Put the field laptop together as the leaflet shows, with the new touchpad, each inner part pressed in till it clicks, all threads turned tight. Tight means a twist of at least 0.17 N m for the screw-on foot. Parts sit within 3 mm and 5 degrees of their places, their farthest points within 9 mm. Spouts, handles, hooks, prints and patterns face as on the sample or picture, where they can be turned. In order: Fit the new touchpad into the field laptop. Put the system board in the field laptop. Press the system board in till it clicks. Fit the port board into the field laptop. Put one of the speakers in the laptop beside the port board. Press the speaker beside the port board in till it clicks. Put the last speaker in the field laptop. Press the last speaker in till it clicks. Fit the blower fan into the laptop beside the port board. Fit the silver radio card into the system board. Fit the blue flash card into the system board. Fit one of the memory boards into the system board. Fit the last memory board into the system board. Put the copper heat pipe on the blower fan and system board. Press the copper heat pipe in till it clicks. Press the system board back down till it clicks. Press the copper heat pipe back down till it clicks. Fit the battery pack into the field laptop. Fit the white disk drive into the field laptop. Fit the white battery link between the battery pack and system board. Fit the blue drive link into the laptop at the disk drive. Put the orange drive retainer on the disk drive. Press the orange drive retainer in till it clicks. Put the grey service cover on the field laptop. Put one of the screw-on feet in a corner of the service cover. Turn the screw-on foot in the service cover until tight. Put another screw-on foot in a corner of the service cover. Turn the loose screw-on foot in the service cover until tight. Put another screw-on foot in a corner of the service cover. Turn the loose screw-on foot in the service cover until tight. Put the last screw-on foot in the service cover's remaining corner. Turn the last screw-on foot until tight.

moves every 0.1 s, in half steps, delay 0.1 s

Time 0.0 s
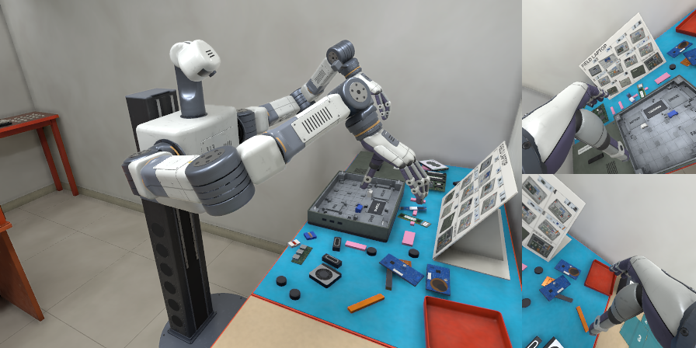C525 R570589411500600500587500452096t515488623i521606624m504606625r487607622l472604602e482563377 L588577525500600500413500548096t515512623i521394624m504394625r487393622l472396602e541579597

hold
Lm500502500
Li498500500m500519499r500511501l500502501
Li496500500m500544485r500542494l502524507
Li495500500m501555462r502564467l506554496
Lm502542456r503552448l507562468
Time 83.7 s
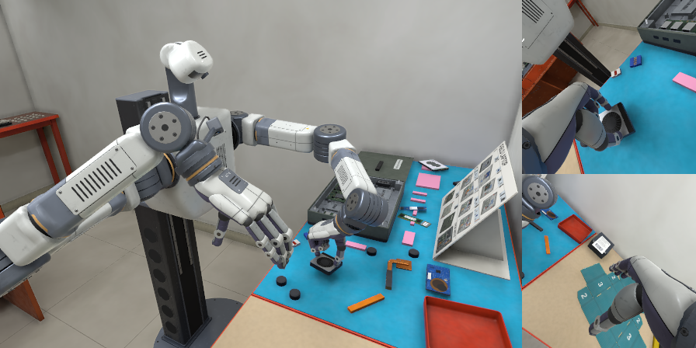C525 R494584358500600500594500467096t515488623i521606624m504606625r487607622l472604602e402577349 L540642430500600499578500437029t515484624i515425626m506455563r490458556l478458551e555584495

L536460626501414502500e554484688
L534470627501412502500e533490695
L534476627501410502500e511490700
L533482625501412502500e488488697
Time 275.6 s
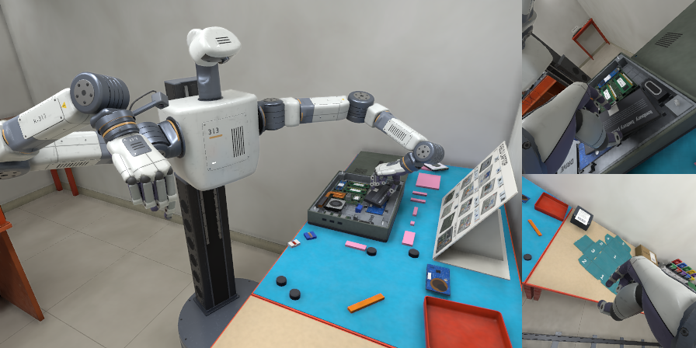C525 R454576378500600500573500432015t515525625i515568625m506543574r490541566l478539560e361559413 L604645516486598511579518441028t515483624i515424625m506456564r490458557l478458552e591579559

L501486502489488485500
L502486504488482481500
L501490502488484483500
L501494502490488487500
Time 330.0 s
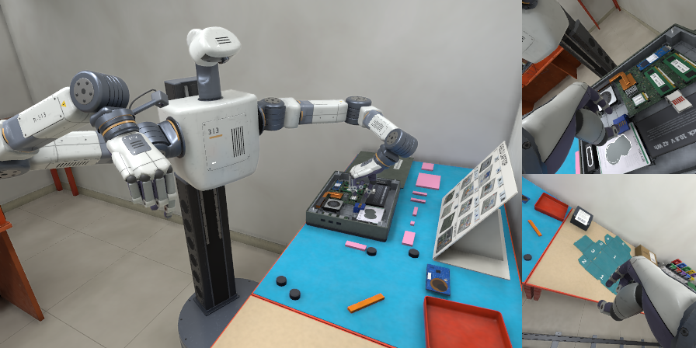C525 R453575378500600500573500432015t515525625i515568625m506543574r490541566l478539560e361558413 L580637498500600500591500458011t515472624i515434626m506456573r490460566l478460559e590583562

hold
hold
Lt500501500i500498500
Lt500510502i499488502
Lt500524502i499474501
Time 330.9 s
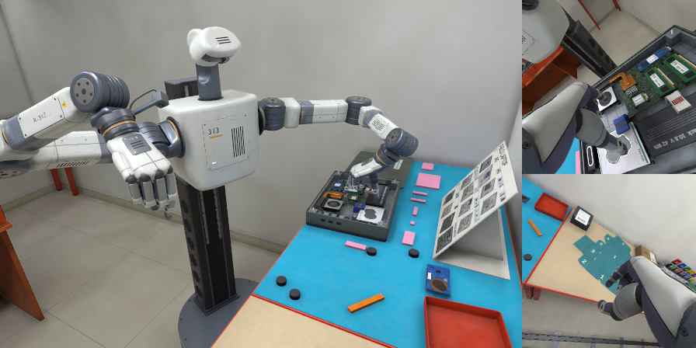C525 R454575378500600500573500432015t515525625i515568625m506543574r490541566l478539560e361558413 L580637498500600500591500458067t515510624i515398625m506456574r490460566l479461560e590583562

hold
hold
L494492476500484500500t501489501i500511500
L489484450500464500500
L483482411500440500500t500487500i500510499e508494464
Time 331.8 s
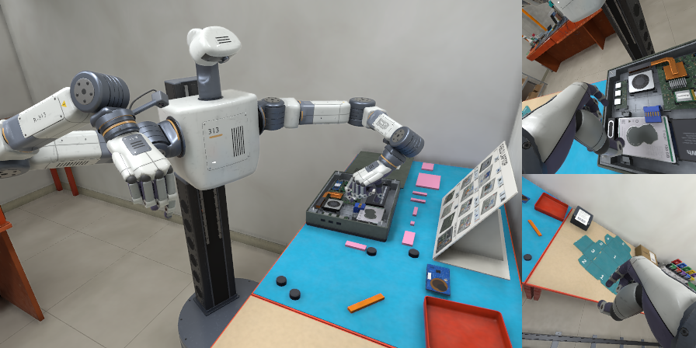C525 R454575378500600500573500432015t515525625i515568625m506543574r490541566l478539560e361558413 L577634477500600501600500506040t516493620i516419615m506456574r490460566l479461560e592582554

L476508371497408499500t501488492i501510499e504500459
L476512371497406499500t501490497i501508500e503494453
L474514372497408499500t501495499i501505500
L473516372497408499500t500497500i500501499
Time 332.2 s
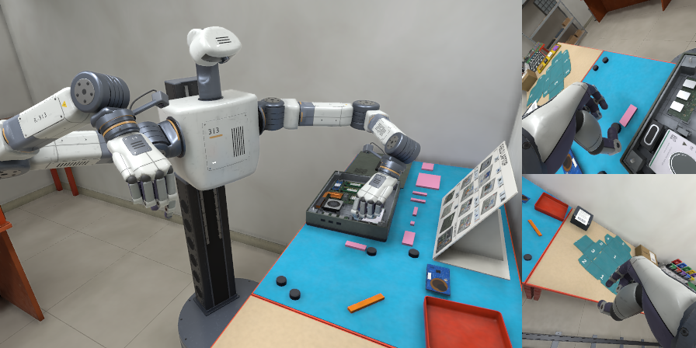C525 R454576378500600500573500432015t515525625i515568625m506543574r490541566l478539560e361558413 L572635453500600502578499562020t517478607i517430608m506456574r490460566l479461560e593583545

L474520376497412499500t499502499i500503498m500500499r500500499l500500499
L476522380497414499500t500499500i500502500m500501500l500499500
L477524381499416498500t500497500m500500501e484510398
L475530378499414498500t501496500m500500501l500500501e473522383
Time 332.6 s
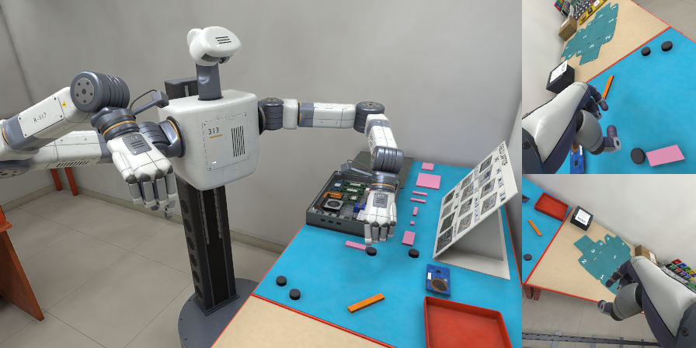C525 R454575378500600500573500432015t515525625i515568625m506543574r490541566l478539560e361558413 L567639426499600501524499597016t517476606i517433607m506457574r490460566l479461559e592582526

L474536376499412498500t500499500i500501500
L479538391497422497500t500498499i500504499m500500498r500500499l500500499
L484536418497440497500t500501500i500501500m500500499r500500501l500500499
L492526451498464496500t500499500i500499500r500500501l501500500
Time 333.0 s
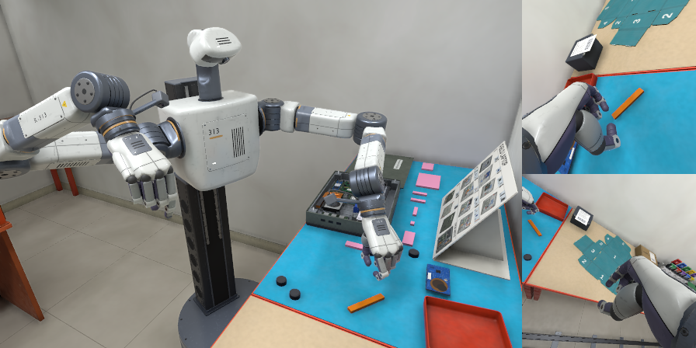C525 R454575378500600500573500432015t515525625i515568625m506543574r490541566l478539560e361559413 L563645406498600501476499597013t517474606i517435608m506457574r490460565l479461560e586586508

L497512479499484498500m500500501l500500501
hold
L501502502
hold
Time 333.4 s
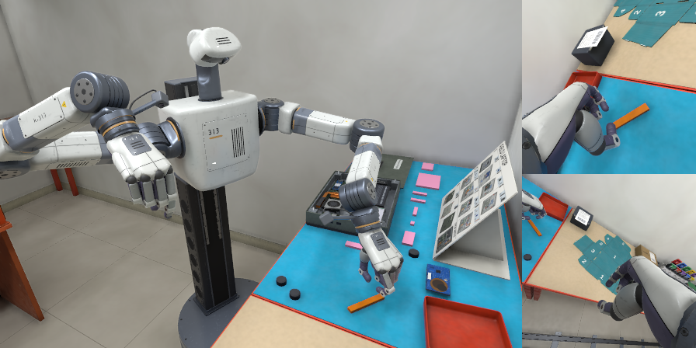C525 R454575378500600500573500432015t515525625i515568625m506543574r490541566l478539560e361559413 L562648400499600500461500592012t517472606i517434608m506457574r490460566l479461560e582589500

L497506499
L489520496
L483538492499498498500
L481550491
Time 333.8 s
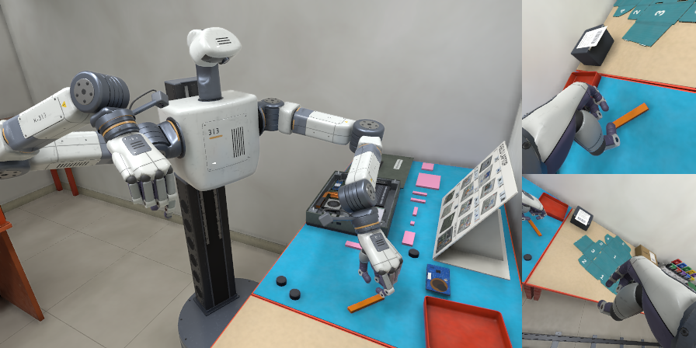C525 R454575378500600500573500432015t515525625i515568625m506543574r490541566l478539560e361559413 L561650399499600500461500592012t517472606i517434608m506457574r490460566l479461560e581591499

L483550490
L489540494
L495524498
hold
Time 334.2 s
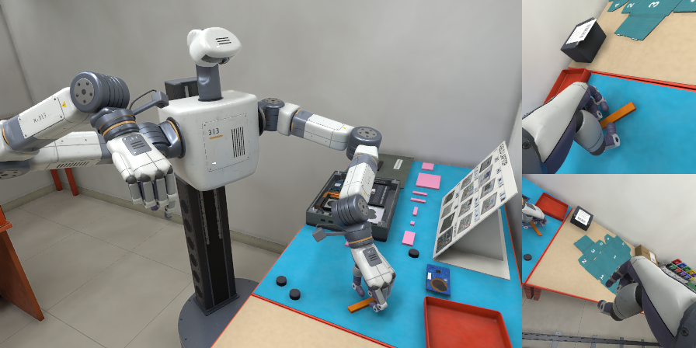C525 R454576378500600500573500432015t515525625i515568625m506543574r490541566l478539560e361559413 L558658398500600499460501592012t517472606i517434608m506457574r490460566l479461560e579595497

hold
hold
Lt500498500i500502500
Lt501495500i501505500
hold
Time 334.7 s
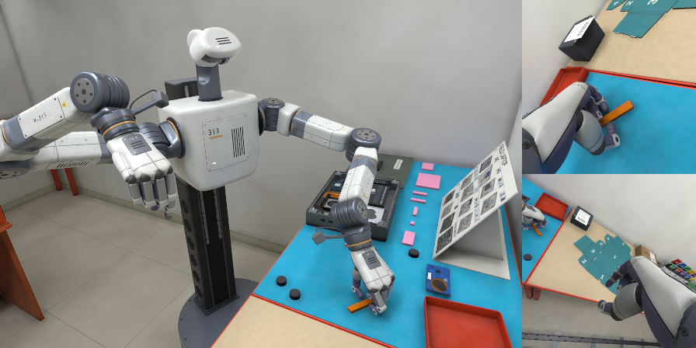C525 R454575378500600500573500432015t515525625i515568625m506543574r490541566l478539560e361559413 L558660398500600499460501592010t517471606i518435608m506457574r490460566l479461560e579596497

Li500505500
Li500505500
Lt500499500i500505500
Lt500498500i500501500
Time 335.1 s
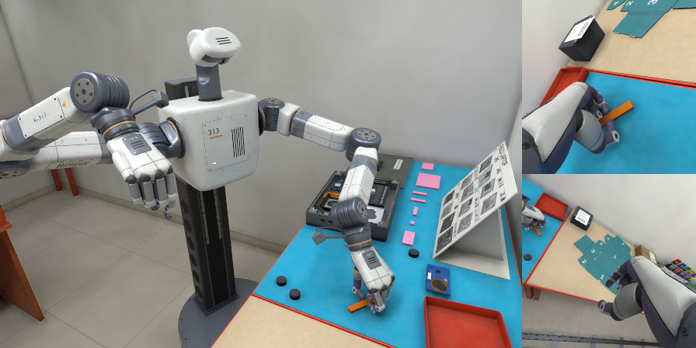C525 R454575378500600500573500432015t515525625i515568625m506543574r490541566l478539560e361559413 L558659398500600499460501592004t518468606i518440608m506457574r490460566l479461560e579596497

Lt500500499i500501499r500500499l500500499
Lt500498498i501503498m500500497r500500497l500500497
Ll501500497
Lt500497499i501504499m500500497r500500497
Lt500496499i501505498m500500497r500500497l501499498
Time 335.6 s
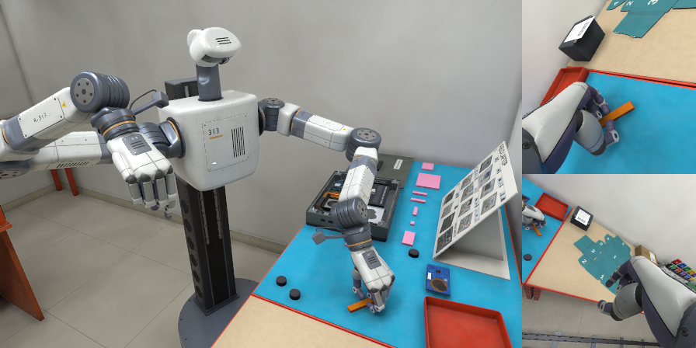C525 R454575378500600500573500432015t515525625i515568625m506543574r490541566l478539560e361559413 L558659398500600499460501592003t518467606i519441608m507457572r490460564l479461557e579595497

Lt500496498i501506497m500500497r500500497l500500498
Lt500495498i501507497m500500497r500500497l500500498
Lm500500497r500500497l500500498
hold
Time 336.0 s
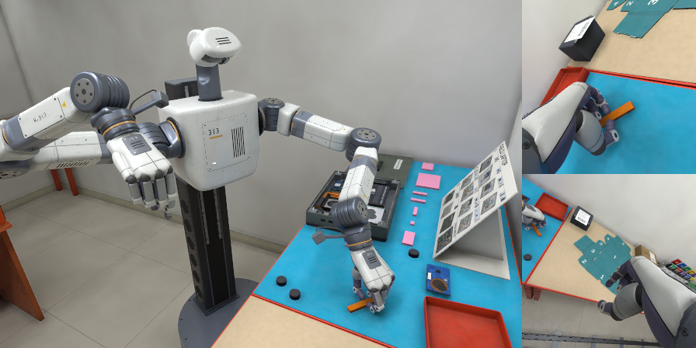C525 R454575378500600500573500432015t515525625i515568625m506543574r490541566l478539560e361559413 L558659398500600499460501592003t518467606i519441608m507456568r490460560l479460555e579595497

Lm500500497r500499498l500499498
hold
hold
L500496500m500499498r499499498l500499498
L500484500e502486499
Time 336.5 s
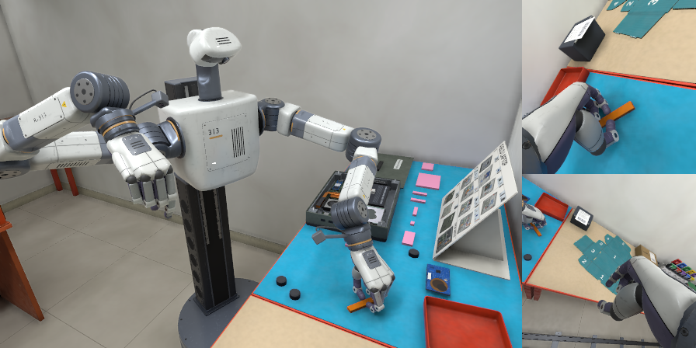C525 R454575378500600500573500432015t515525625i515568625m506543574r490541566l478539560e361559413 L558659398500600499460501592003t518467606i519441608m507456565r491459558l479459553e579595497

L503452507500502500500e511466506
L507424521500506500500m500499499r500498499
L517410554500516500500
L527416586500528500500
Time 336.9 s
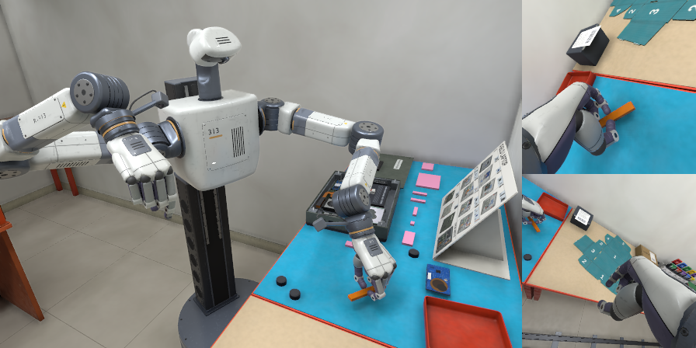C525 R453576378500600500573500432015t515525625i515568625m506543574r490541566l478539560e361559413 L559650400500600499463501593004t518467607i519441609m507455563r490458556l478458551e581590499

L536430613502536499500
L539444625502540499500
L541458628501542502500e535470646
L542468632501542502500e523474647
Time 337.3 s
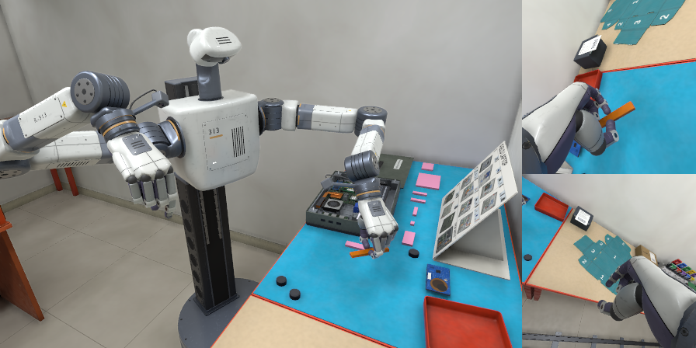C525 R454575378500600500573500432015t515525625i515568625m506543574r490541566l478539560e361558413 L566636425501600500488501599004t518467607i519441609m507455563r490457556l478458551e592582527

L541480633501542502500e510480648
L542490637503544501500
L542500637503544501500
L541512635500544500500
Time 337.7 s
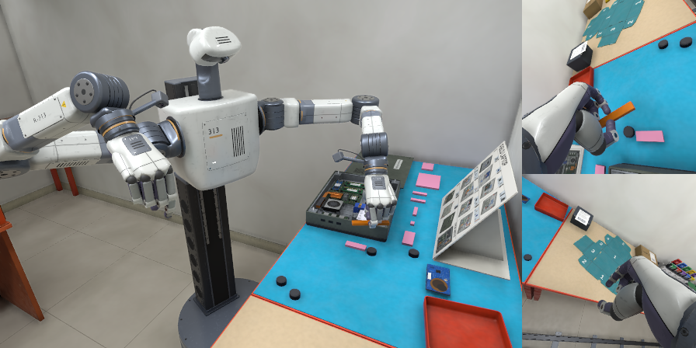C525 R454575378500600500573500432015t515525625i515568625m506543574r490541566l478539560e361558413 L573633447501600500513500599004t518467607i519441609m507455563r490457556l478458551e593579548

L541530633500542500500
L539542625500540500500
L532550597503532501500
L522550565503522501500
